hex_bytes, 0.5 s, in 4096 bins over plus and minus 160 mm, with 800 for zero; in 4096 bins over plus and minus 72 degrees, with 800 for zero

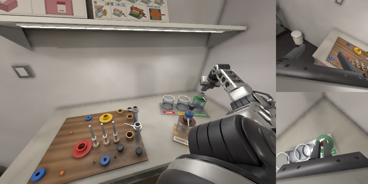R 498 315 620, 15 85 50, 96 0 -28, 11. L -470 202 2, -49 54 68, 81 -1 59, 110. Base. Head -48 29. Camera 1371, 0 48 88, 100 0 0

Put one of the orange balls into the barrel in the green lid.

7EE808823800800800FF2800800800800800800000800800800800800
